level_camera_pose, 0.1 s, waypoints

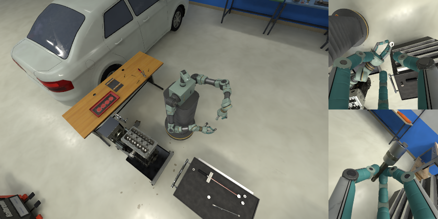R 444 1586 577, 94 32 -10, -8 -5 -100, 3, tips 0 -17 147, 4 4 145, -5 3 146. L 464 1324 633, 0 100 0, 93 0 -38, 44, tips 0 30 147, 26 -15 146, -26 -15 146. Base. Camera 2515, -7 87 49, 100 9 0
R611897394594532490492495400003t500500500i500500500m500500500 L616831408500600500593500462044t500500500i500500500m500500500 B500500500

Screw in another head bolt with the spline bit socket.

R615876399598518493494495400044t500536476i465479462m537479461 L616831408500600500593500462045
